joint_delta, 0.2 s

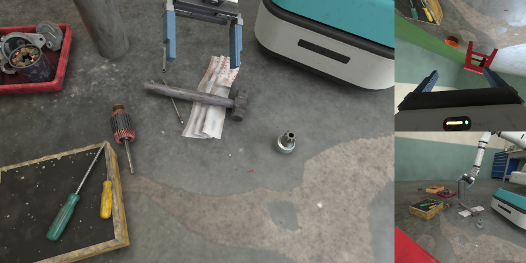R joints 37 58 111 106 61 -14, 599 -176 318, 77 47 -43, -63 68 -38, 110. Torso joints 24. Camera 873 -23 646, -39 -25 -89, -51 86 -1

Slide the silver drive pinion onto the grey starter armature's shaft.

R499499492488489485492
